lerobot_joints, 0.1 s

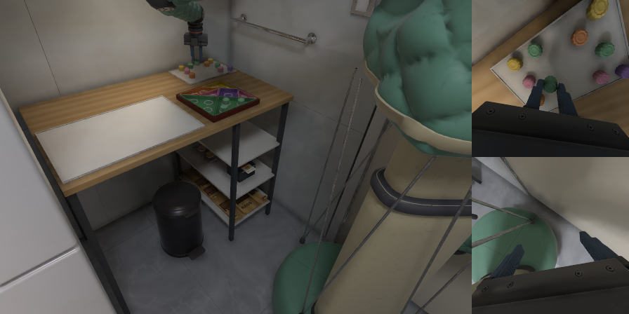R joints -50 7 -5 86 -14 -12 25, 23 -272 448, 40 -1 -92, -4 -100 -1, 110. L joints 60 59 -76 69 79 -72 5, 822 648 924, 0 1 -100, -8 -100 -1, 27. Torso joints 890. Base. Camera -589 512 1405, 79 -5 -62, -3 -100 4
{"right_j1.pos": -50.1, "right_j2.pos": 7.2, "right_j3.pos": -5.1, "right_j4.pos": 85.9, "right_j5.pos": -14.2, "right_j6.pos": -12.4, "right_j7.pos": 24.7, "right_grip.pos": 100, "left_j1.pos": 59.7, "left_j2.pos": 58.9, "left_j3.pos": -76.3, "left_j4.pos": 69.0, "left_j5.pos": 79.4, "left_j6.pos": -72.4, "left_j7.pos": 5.4, "left_grip.pos": 25, "t1.pos": 890.0, "forward.pos": 0.0, "left.pos": 0.0, "turn_left.pos": 0.0}

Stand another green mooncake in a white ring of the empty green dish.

{"right_j1.pos": -50.1, "right_j2.pos": 7.2, "right_j3.pos": -5.1, "right_j4.pos": 85.8, "right_j5.pos": -14.3, "right_j6.pos": -12.4, "right_j7.pos": 24.7, "right_grip.pos": 100, "left_j1.pos": 57.3, "left_j2.pos": 64.9, "left_j3.pos": -76.4, "left_j4.pos": 79.3, "left_j5.pos": 79.1, "left_j6.pos": -71.4, "left_j7.pos": 10.1, "left_grip.pos": 24, "t1.pos": 890.3, "forward.pos": 0.0, "left.pos": 0.0, "turn_left.pos": 0.0}
